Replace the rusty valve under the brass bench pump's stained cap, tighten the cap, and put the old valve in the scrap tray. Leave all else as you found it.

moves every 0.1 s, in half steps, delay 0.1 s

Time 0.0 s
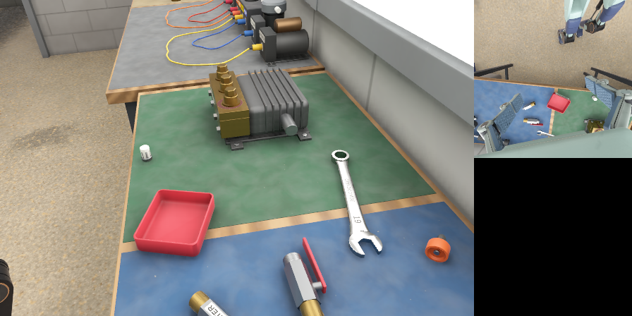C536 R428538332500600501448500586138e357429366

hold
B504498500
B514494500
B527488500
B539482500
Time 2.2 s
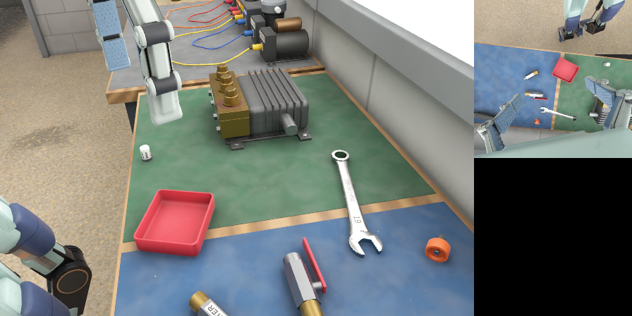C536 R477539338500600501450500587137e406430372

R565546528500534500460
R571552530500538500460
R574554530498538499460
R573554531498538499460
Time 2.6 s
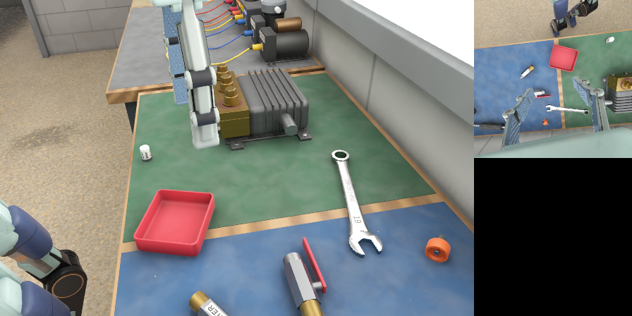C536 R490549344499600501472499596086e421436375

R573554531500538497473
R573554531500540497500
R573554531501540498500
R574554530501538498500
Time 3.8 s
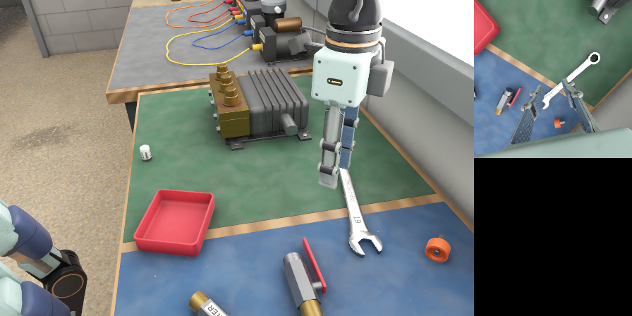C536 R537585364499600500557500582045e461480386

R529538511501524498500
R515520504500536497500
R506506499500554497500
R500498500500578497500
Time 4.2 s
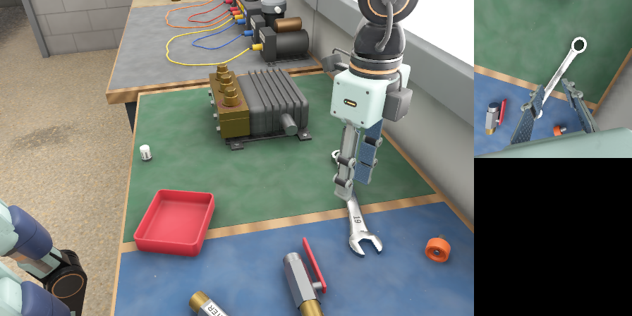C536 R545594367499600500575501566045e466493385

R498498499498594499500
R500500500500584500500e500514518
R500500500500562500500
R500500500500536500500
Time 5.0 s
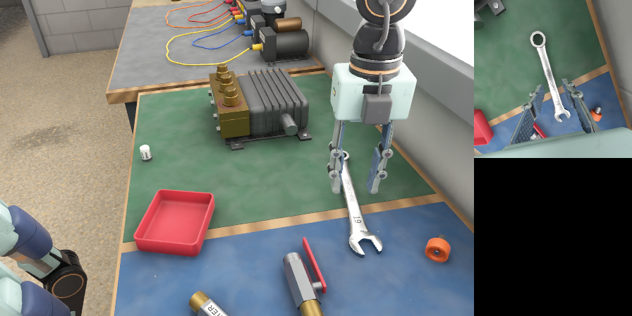C536 R545594367500600500600500493045e466495389

hold
hold
R494510498500498500500
R491520495498496499500
R493524496500496500500
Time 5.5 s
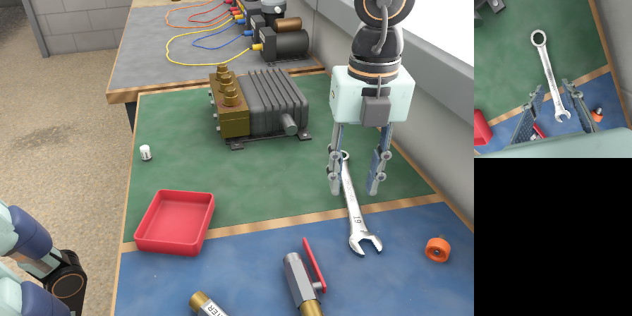C536 R544595366500600500600500494045e466495389

R497524500
R500518500
R500508500
R497506500500500500500
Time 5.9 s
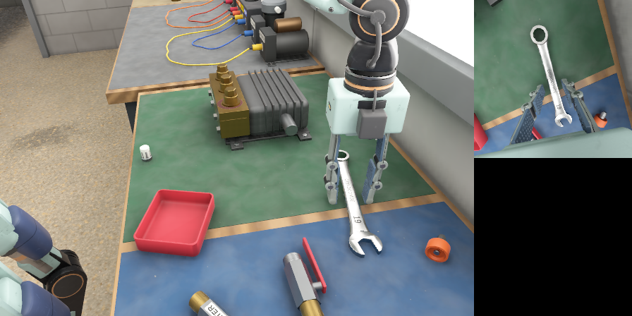C536 R544599366500600500600500496045e466497389

hold
hold
R500506500500500500490
R500506500500500500490
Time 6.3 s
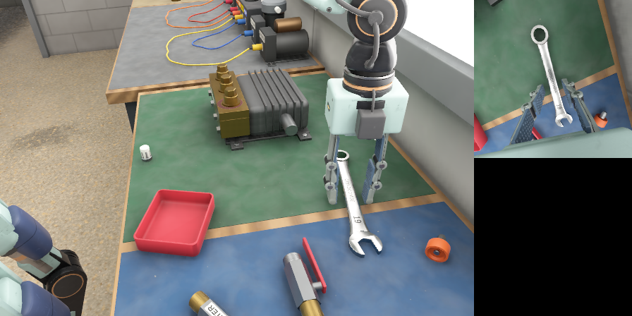C536 R544599366500600500600500496044e466496389

R500506500499500502490
R503506500500500500465
hold
hold
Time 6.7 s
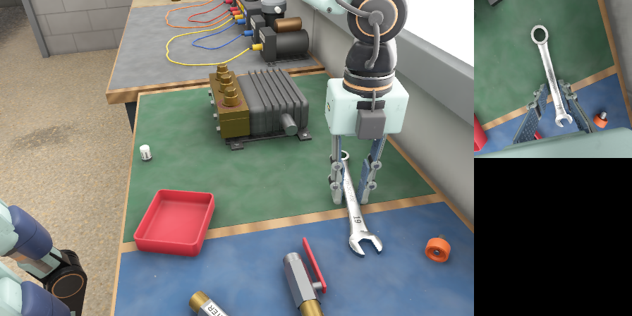C536 R544599366501600501600499496024e466496389

R497506500499500502500
hold
R497502500499498502500
R497486500499494502500
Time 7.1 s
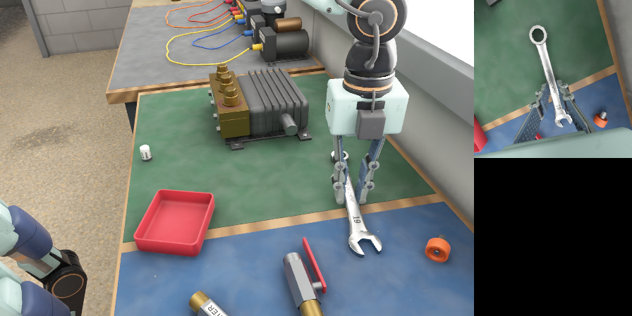C536 R544599366501600500600499495020e466496389

R496464502499490502500
R487434510500482500500
R470416517500472500500
R452416530500464500500
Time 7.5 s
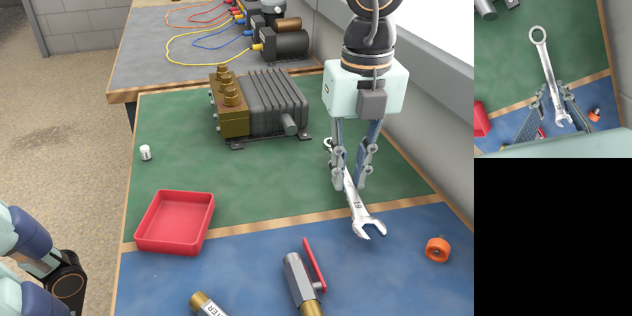C536 R541590367500600500600500506020e464490391

R437426539500462500500
R426438545499462502500
R421448546500462503500
R418456549500462503500
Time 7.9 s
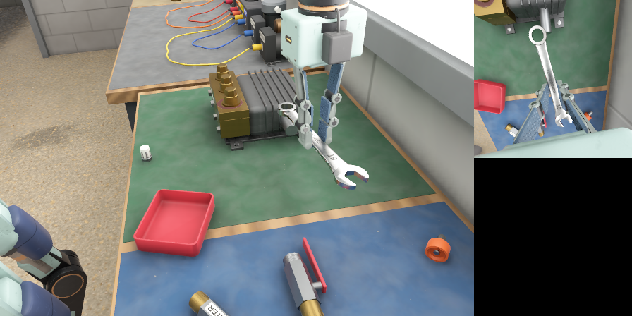C536 R527575376501600500594499534020e453469398

R415462552500462503500
R413468555500462503500
R414474554499462502500
R413478552499462502500
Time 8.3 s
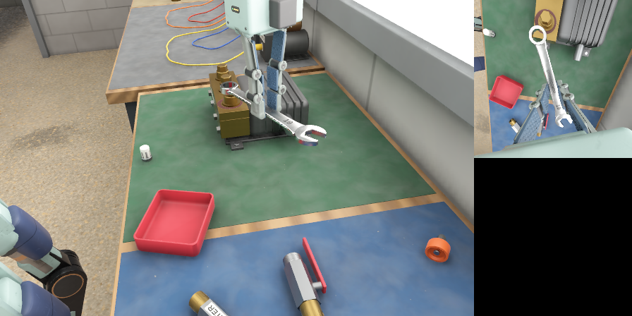C536 R508567388501600500580499560020e437453403

R410482555500462503500
R413486555500462503500
R413490555500462503500
R412494557500462503500e439468499
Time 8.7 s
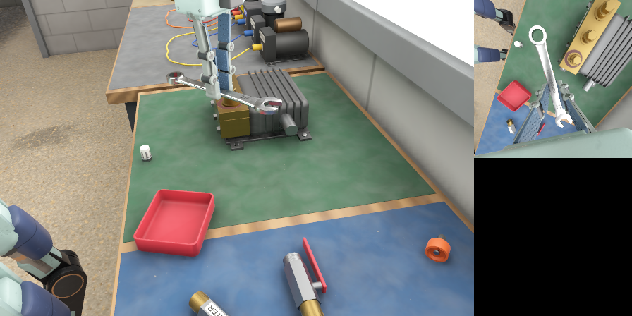C536 R489564400501600500559500581020e421442403

R413500558502462501500
R415508559500462500500
R416516558499464502500
R430526551500468503500
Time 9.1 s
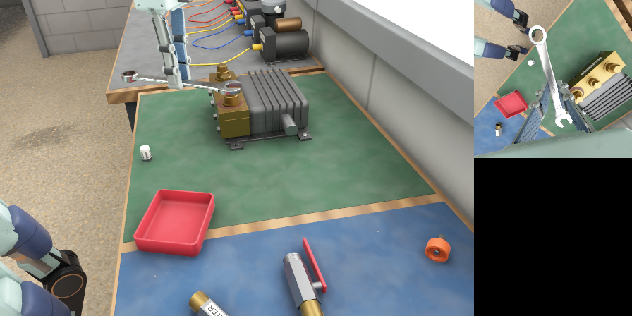C536 R470565413501600500532500595020e408435402

R451534540502472501500
R476536526502480501500
R494530513502486501500
R502516504
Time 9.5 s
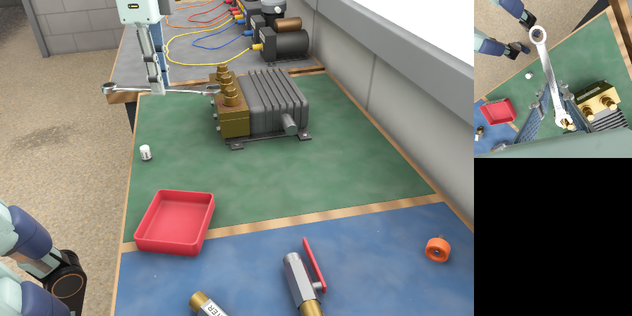C536 R460573420500600500514500599020e406435404

R500506500500498500500
hold
R500498500
hold
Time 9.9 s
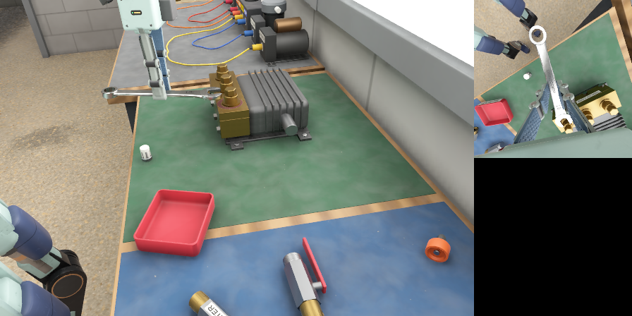C536 R461575421500600500512500599020e408436406

hold
hold
R505496497
R512496495500498500500
R517496496
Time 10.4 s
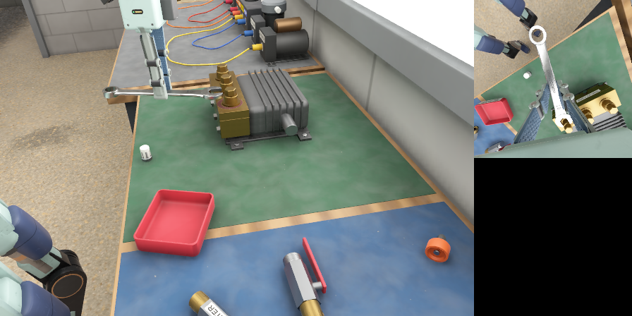C536 R462574420500600500512500599020e408436405

R518498500
R520498504
R519498502
hold
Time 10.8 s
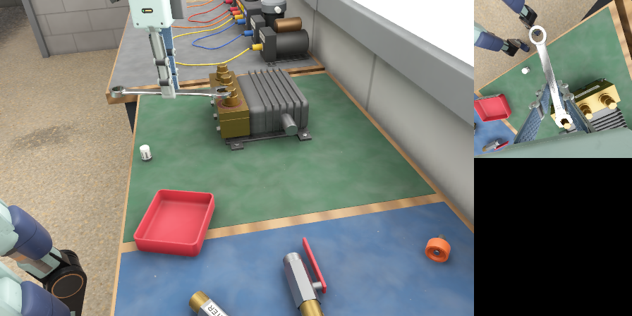C536 R466574420500600500511500599020e410438406

R502498501
hold
hold
R507500501
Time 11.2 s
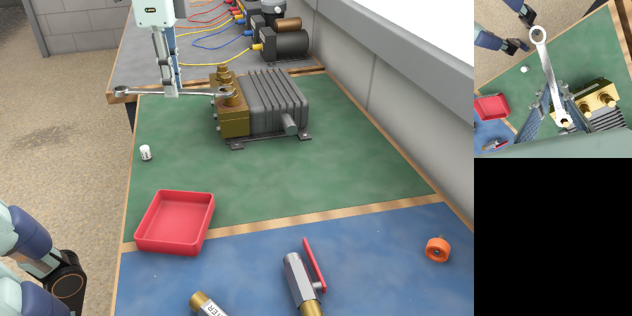C536 R467574420500600500511500599020e411438406

R514498501
R511498499500498500500
R505498497500494500500
R501498486500484500500
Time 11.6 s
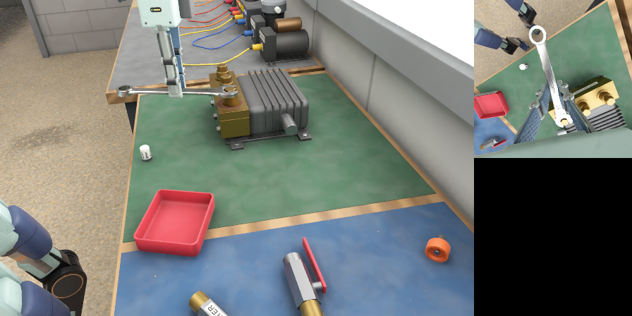C536 R469574420500600500510500600020e412439407

R502498476500472500500
R504498467498462499500
R505498465498460499500
R508498465498460499500
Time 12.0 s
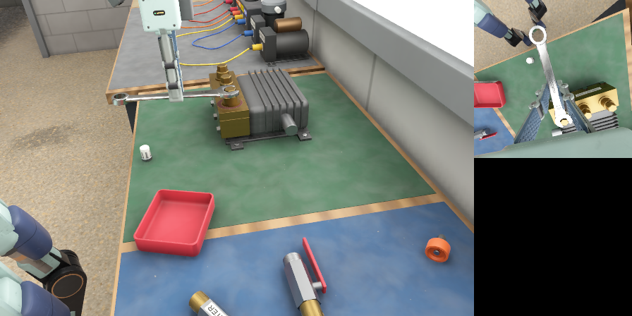C536 R469574415500600501490499599020e413438403

R510498466498462499500
R513498469498464499500
R512498473498470499500
R507498485498482499500
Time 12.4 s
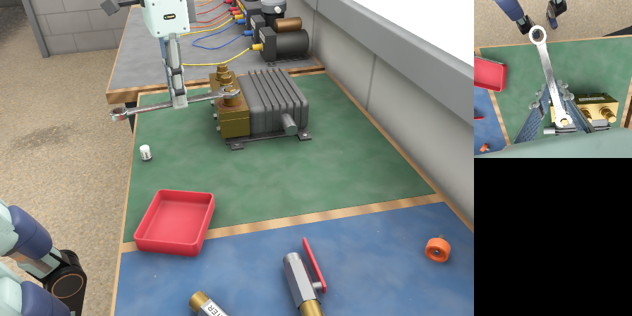C536 R471574408500600501462499593020e415437398

hold
hold
hold
hold
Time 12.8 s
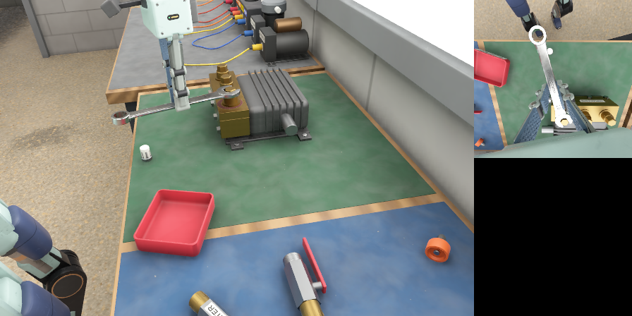C536 R471574407500600500458500591020e416437397

R488498493500502500500
R477498484
R469494477500502500500
R469490477
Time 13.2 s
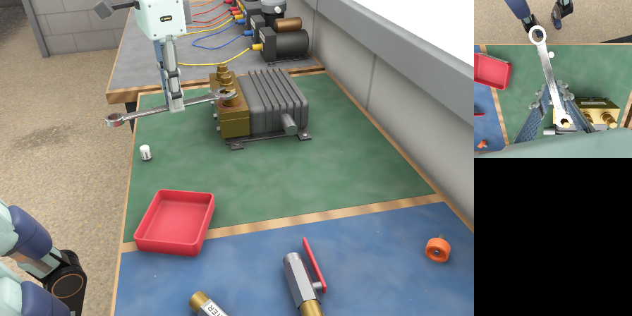C536 R468574405500600500459500591020e415436396

R480482483
R493474489500504500500
R516476487500516500500
R535484482499526502500
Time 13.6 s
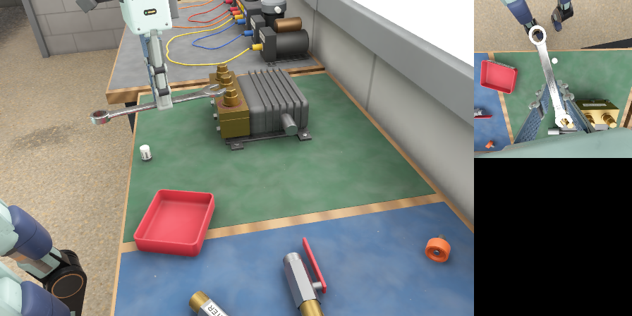C536 R465570401501600500462500592020e409433392

R552490478500532500500
R557496475500536500500
R557498472500538500500
R559500473501538498500
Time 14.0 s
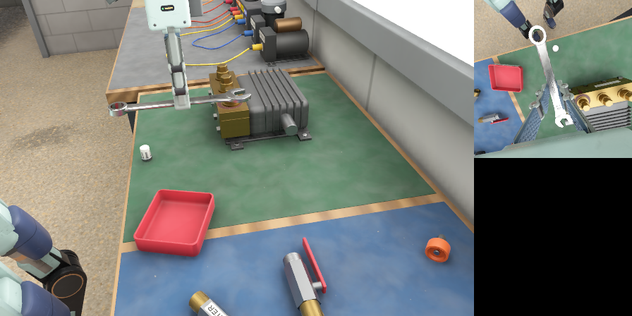C536 R476568396499600500486500599020e414435394

R557502475500538497500
R557504472498538499500
R557506475498536499500e538528516
R556506473501536498500e537530515
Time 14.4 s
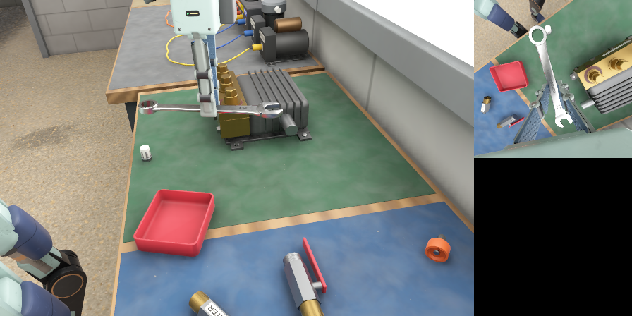C536 R489569390499600500516500599020e423440396

R556506473500538497500e538530511
R556508473498538499500
R557510475498536499500
R557510475500536497500
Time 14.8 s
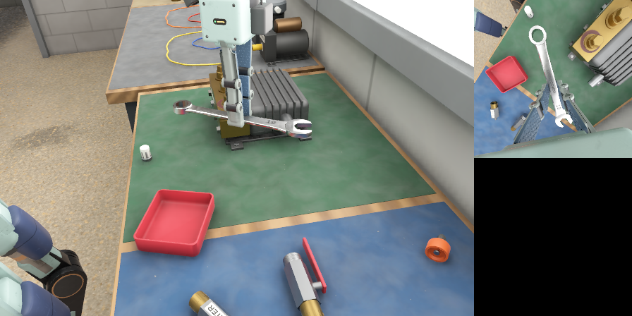C536 R501571384499600500543501590020e432447398

R556510473501538498500
R554512472501538498500
R556516473500536497500
R556516476498536499500
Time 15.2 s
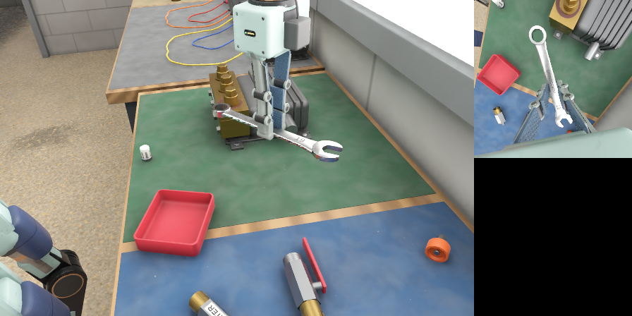C536 R514574378499600501567500574020e442456398

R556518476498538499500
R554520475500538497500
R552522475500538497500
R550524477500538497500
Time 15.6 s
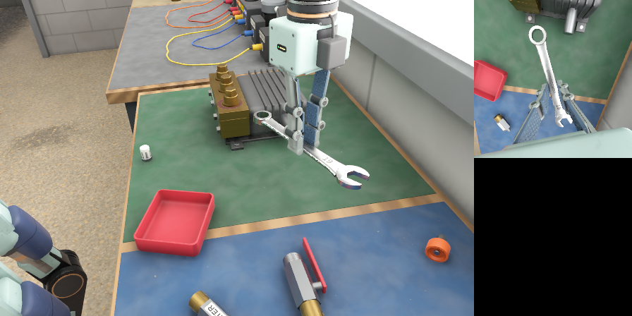C536 R526578373500600500586500551020e451467397

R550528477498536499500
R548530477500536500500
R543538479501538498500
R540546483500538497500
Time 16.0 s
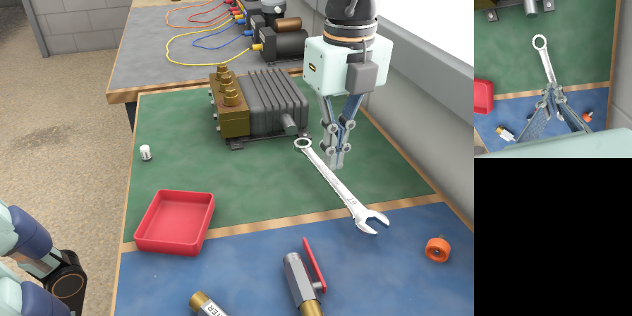C536 R537585368499600500597501525000e460480393

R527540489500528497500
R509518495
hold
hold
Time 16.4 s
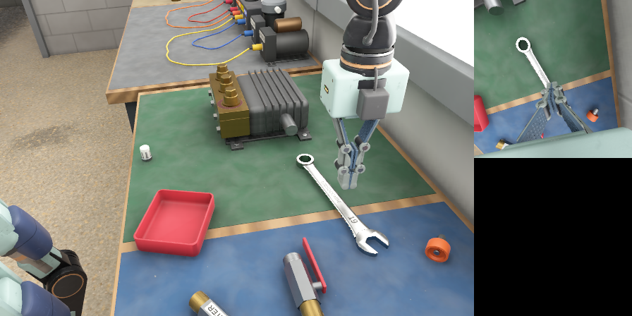C536 R541591366500600500600500509000e464489390

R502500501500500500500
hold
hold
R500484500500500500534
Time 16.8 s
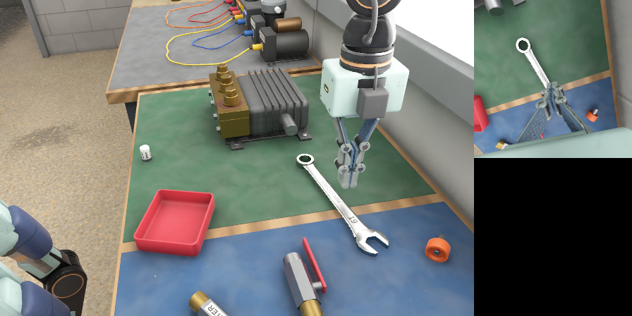C536 R542591366500600500600500509000e464489390

R499470502
R495466506500504500500
R486470514500510500500
R472468531500520500500
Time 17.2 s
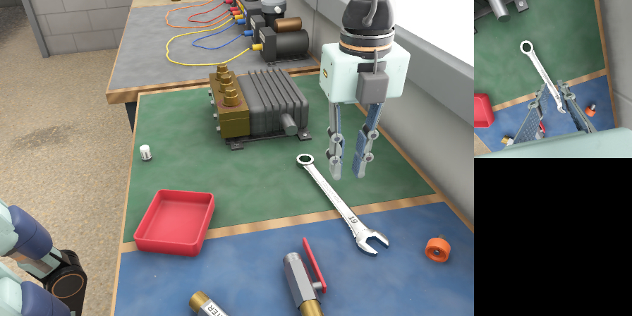C536 R541585367500600500600500506030e463486391

R456464550500528500500
R446464562499532502500
R442468564499534502500
R441472565499536502500
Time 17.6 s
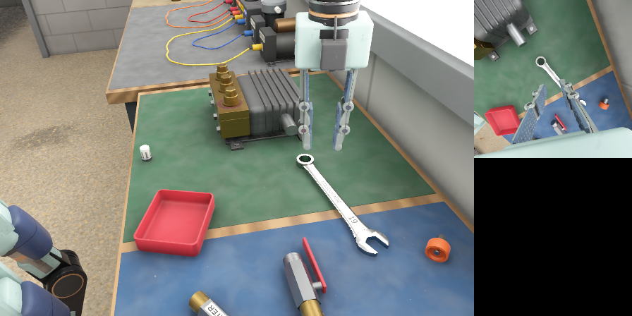C536 R531578378500600500599500485034e455475400

R442472567500536500500
R441474568500534500500
R440476567499534502500e444470552
R441478565500534503500e442476551
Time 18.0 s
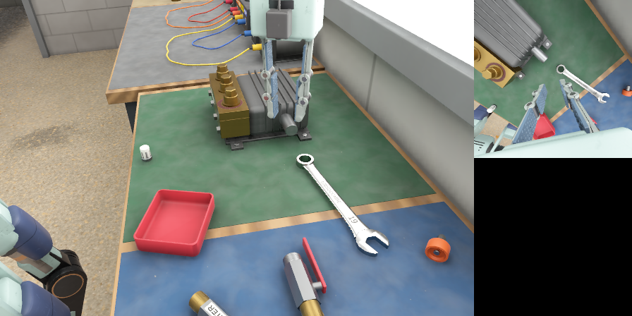C536 R518572393501600500591499459034e443465412

R441480568500534503500
R440480567499534502500
R440482567500534500500
R442488564500532500500
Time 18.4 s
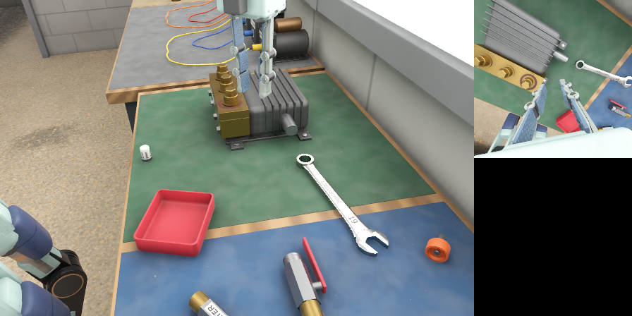C536 R505568408501600500578499437034e430459422

R450496557502530501500
R467504540500520503500
R482508522499512502500
R494508508
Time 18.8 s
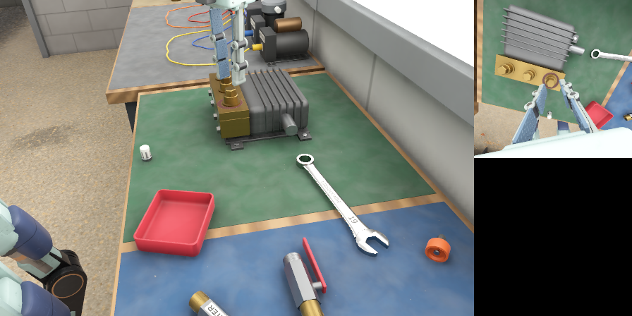C536 R495567418500600500564500423034e419456428

hold
hold
R500500500
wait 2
R500512500
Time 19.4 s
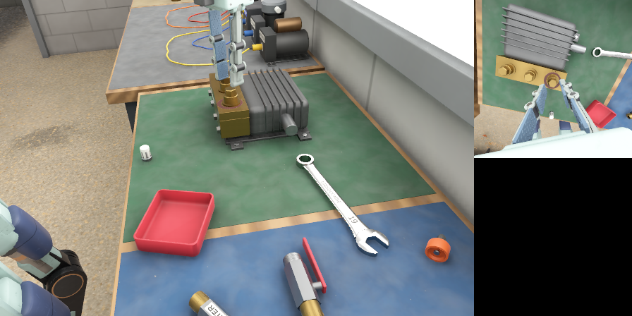C536 R495568419500600500563500423034e418457429

R500524500
R500528500502498501500
R500522500
R500514500
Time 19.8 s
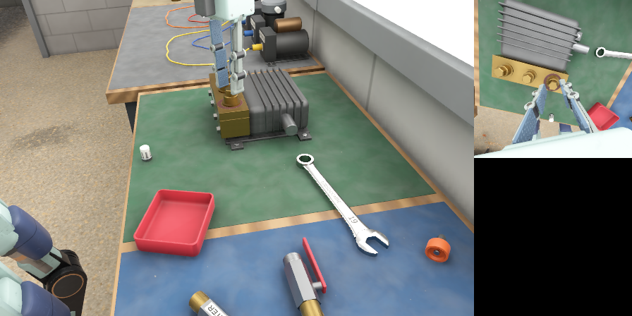C536 R495573419500600500564500423034e420459430

R499508502
hold
hold
R500500500500500500466
hold
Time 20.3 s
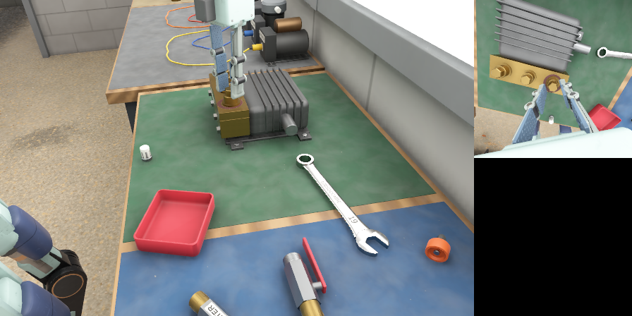C536 R495574419500600500564500423034e421459430

hold
hold
hold
hold
hold
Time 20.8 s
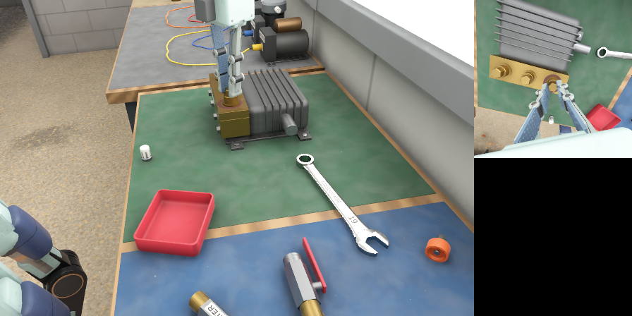C536 R495574419500600500564500423020e421459430

hold
hold
hold
R500500500500496500500
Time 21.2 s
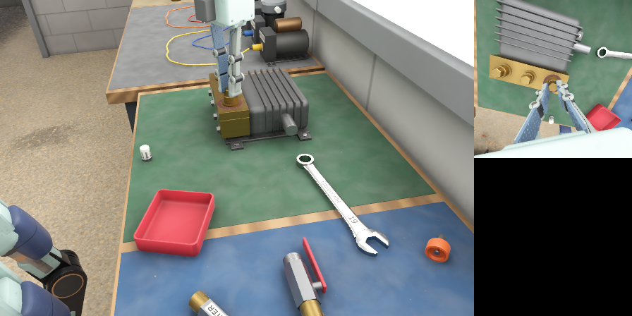C536 R495574419500600500564500423019e421459430

R500498500500476500500
R502498501500450500500
R500498500500424500500
R500498500500404500500
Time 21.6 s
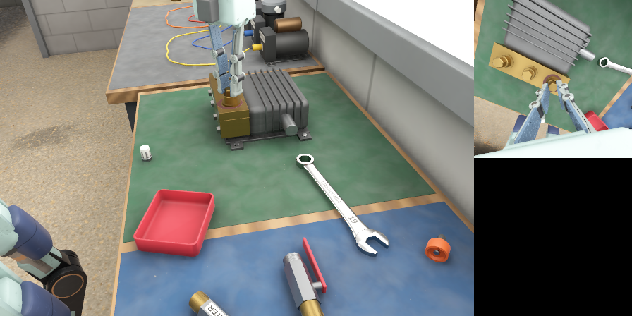C536 R495574419500600500582500443019e421458428

R500500500502394501500
R500500500502392501500e511484471
R499500502502394501500
R499500502500394503500
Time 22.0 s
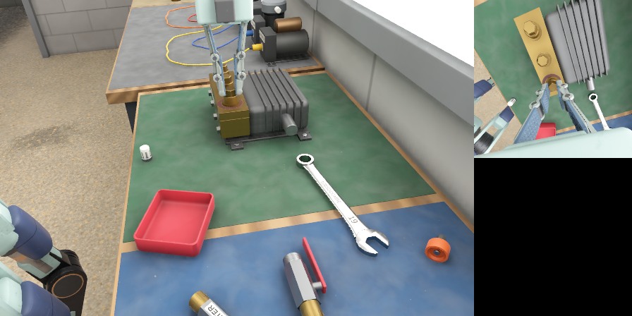C536 R495574419500600500598500518019e423454422

R499500502500394503500
R499500502500396503500
R499500502500396503500
R499500502500394503500
